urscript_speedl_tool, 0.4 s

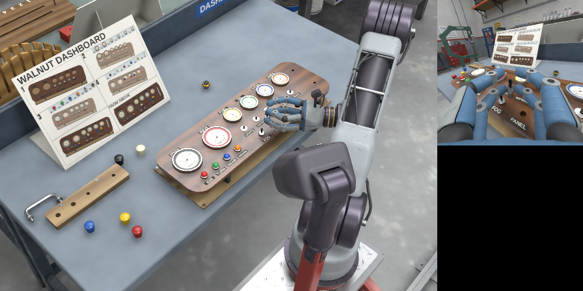R 147 1049 1072, -99 4 16, 16 8 98, 17, tips 18 -16 146, 18 16 147, -18 15 149, -18 -14 149. Base. Camera 1184, 0 74 67, 100 0 0

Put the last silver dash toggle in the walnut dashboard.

speedl(in_tool([-0.042, 0.025, -0.027, -0.16, 0.08, -0.13]), a=5)
rq_move(221)
set_thumb([0.000, 0.000, 0.000])
set_index([0.000, 0.000, 0.000])
set_middle([0.000, 0.000, 0.000])
set_ring([0.000, 0.000, 0.000])
set_base([0.000, 0.000, 0.000])
